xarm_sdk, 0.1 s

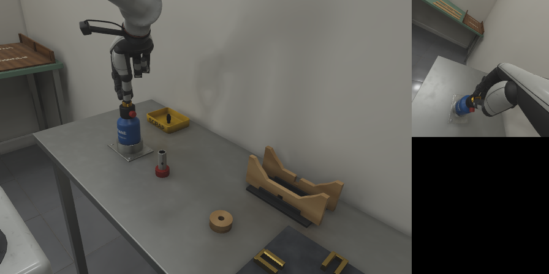R 533 201 181, 0 0 -100, 37 93 0, 5, tips 22 51 176, 33 75 178, 9 79 178, -14 61 79, -31 60 72. Base. Camera 103 -529 525, 63 60 -50, 71 -70 5
arm.set_servo_cartesian([533.5, 200.9, 181.1, -179.8, -0.2, 158.2])
arm.set_gripper_position(29)
arm.move_thumb(21.8, 51.2, 176.2)
arm.move_index(33.4, 75.5, 177.6)
arm.move_middle(8.6, 78.9, 177.8)
arm.move_ring(-14.1, 61.0, 79.5)
arm.move_little(-31.4, 59.7, 72.3)
base.move(0.0, 0.0, 0.0)

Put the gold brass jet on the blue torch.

arm.set_servo_cartesian([533.5, 200.2, 180.5, -179.8, -0.2, 158.2])
arm.set_gripper_position(0)
arm.move_thumb(20.8, 54.2, 175.1)
arm.move_index(33.4, 74.5, 177.6)
arm.move_middle(8.6, 76.9, 176.8)
arm.move_ring(-14.5, 60.7, 79.6)
arm.move_little(-30.8, 59.7, 72.2)
